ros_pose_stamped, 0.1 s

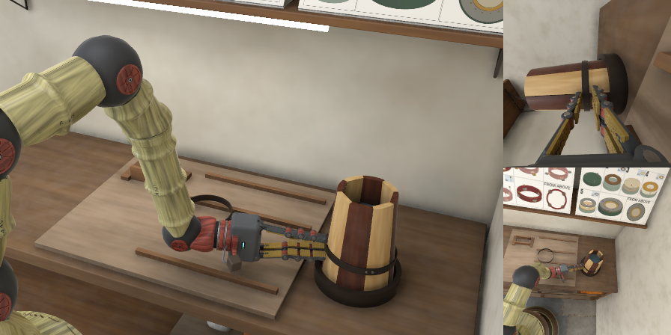R 641 -157 85, 66 -74 -9, -5 7 -100, 21. Base. Camera -134 -713 839, 62 59 -52, 70 -72 1
pose: {position: {x: 0.6410, y: -0.1568, z: 0.0852}, orientation: {x: -0.262, y: 0.689, z: -0.631, w: 0.243}}
gripper: {position: 0.0211}
base: {forward: 0.0000, left: 0.0000, turn_left: 0.000}

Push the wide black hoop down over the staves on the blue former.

pose: {position: {x: 0.6419, y: -0.1568, z: 0.0749}, orientation: {x: -0.263, y: 0.690, z: -0.630, w: 0.242}}
gripper: {position: 0.0205}
base: {forward: 0.0002, left: 0.0000, turn_left: 0.000}
